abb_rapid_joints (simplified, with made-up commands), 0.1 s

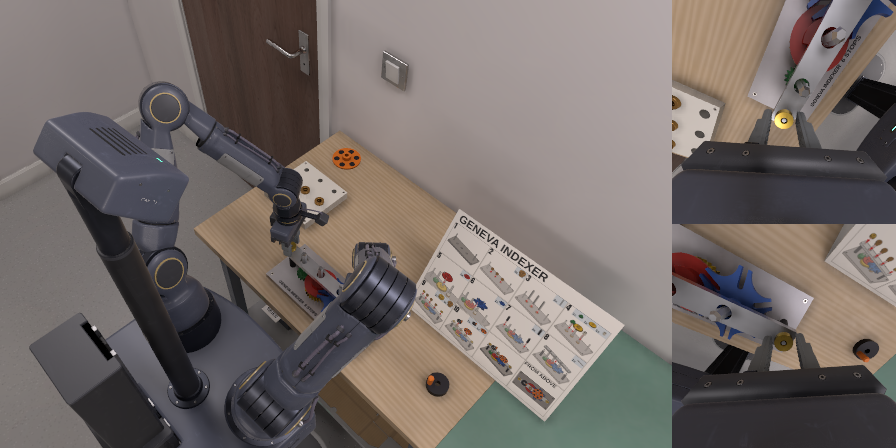R joints -6 28 10 119 -36 44 12, 381 -137 108, 1 0 -100, 53 -85 0, 34. L joints 7 31 27 119 -46 49 -14, 380 133 105, 0 0 -100, -92 -39 0, 34. Torso joints 518. Base. Camera -132 -559 1292, 43 44 -79, 72 -69 0
T_ROB_R: MoveAbsJ [-6.4,28.1,9.7,119.2,-35.9,43.9,11.9], v10, fine, tool0;
T_ROB_R: g_MoveTo 33.5;
T_ROB_L: MoveAbsJ [7.4,31.4,27.4,119.1,-46.0,49.4,-13.8], v10, fine, tool0;
T_ROB_L: g_MoveTo 34.5;
Set_torso [517.6];
Set_base [0.0,0.0,0.0];

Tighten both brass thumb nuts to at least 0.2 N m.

T_ROB_R: MoveAbsJ [-1.1,28.9,15.8,119.0,-39.1,45.5,-14.4], v300, fine, tool0;
T_ROB_L: MoveAbsJ [2.4,30.1,21.2,119.1,-42.3,47.4,11.2], v300, fine, tool0;
Set_base [0.0,-0.1,0.0];
